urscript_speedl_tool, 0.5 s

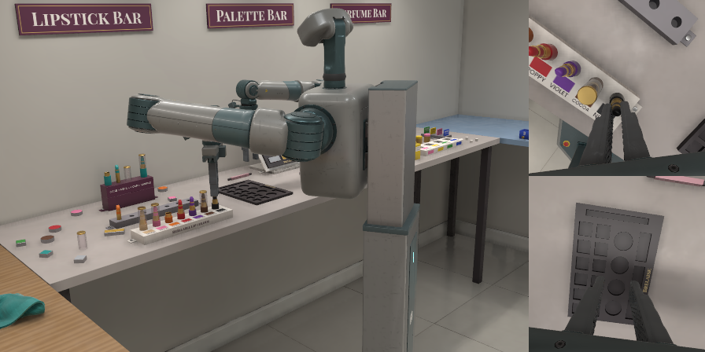R -68 483 2069, 0 100 0, 75 0 66, 36. L -187 536 1795, 0 100 -1, 6 1 100, 12. Base. Camera 622, -1 26 97, 100 3 0

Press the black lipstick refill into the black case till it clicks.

speedl(in_tool([0.000, 0.000, 0.000, 0.00, 0.00, 0.00]), a=5) # right
rq_move(183) # right
speedl(in_tool([0.000, 0.000, -0.007, 0.01, 0.00, 0.00]), a=5) # left
rq_move(183) # left
set_base([0.000, 0.000, 0.000])
